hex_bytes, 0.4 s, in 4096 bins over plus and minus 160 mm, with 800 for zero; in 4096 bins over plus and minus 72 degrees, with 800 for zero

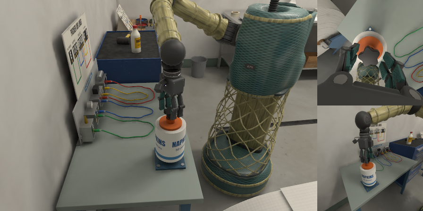R 45 508 726, 0 100 0, -54 0 84, 67. Base. Camera 1577, 0 56 83, 100 0 0

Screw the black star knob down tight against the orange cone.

8107FC8027FB80041DC34800800800
